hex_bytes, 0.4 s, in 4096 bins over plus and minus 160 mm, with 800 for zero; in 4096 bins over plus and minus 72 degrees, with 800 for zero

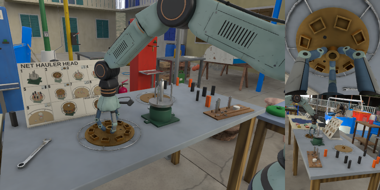R -131 379 698, 1 100 0, -47 0 -88, 32, tips 0 -25 147, 21 12 147, -20 12 147. Base. Camera 403, 1 31 95, 100 -2 0

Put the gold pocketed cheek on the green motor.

7FE7FF7D8800800800E9F80098174468E7266E496F7246E7800800800
